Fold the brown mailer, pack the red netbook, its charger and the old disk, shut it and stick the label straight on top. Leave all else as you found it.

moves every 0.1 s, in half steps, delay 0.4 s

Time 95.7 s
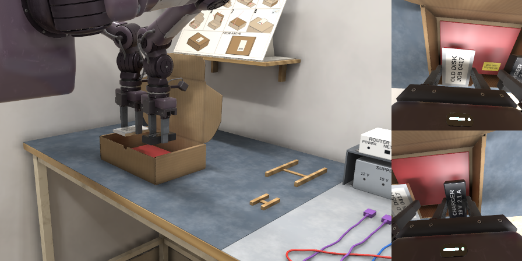C516 R476589532500600499568500427044e506482474 L452589557499600499568500427069e387483570

R498530496502500499513 L498530496502500499514
R498514496 L498512496
L497502499
hold
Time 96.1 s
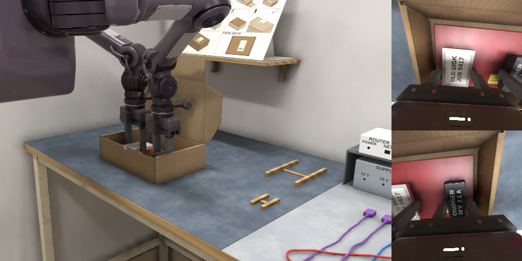C516 R477605533500600499568500427044e504493477 L453605559500600500568500427069e392493569

hold
hold
hold
hold
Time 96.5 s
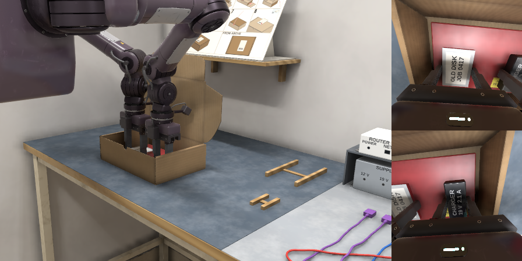C516 R477607533500600500568500427054e504495478 L453607559500600500568500426083e393495569

R498454496 L498454496
R498410494 L496410495e484444503
R499396492500496500500e509436481 L492396497500502500500e477438503
R502406484498492501496e509442479 L487404501498508501489
R513420479498484501500e514448470 L480420515498518501500
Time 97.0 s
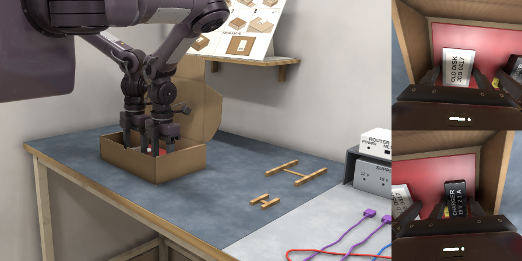C516 R477606533500600500568500427057e504495478 L453606558499600500568500426083e393495569

R523436471500474500493e514454466 L470436528501526502479
R528444464500466500500 L466444532500532500500
R529448460500464500500 L463448535500534500490
R529450462500464500496 L461450536500536500500
